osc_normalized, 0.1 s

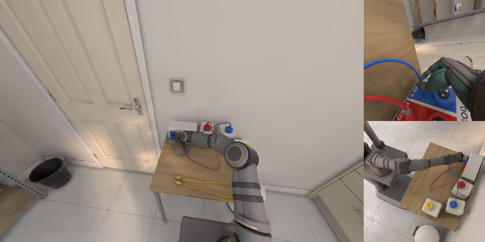R 589 307 44, 55 3 -84, -7 100 0, 0, tips 13 31 103, 14 48 104, 5 37 61. Base. Camera 25 170 699, 78 10 -62, 13 -99 0

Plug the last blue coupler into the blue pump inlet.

[0.000, 0.000, 0.000, 0.000, 0.000, 0.000, 0.77, 0.000, 0.000, 0.000, 0.000, 0.000, 0.000, 0.000, 0.000, 0.000, 0.000, 0.000, 0.000]
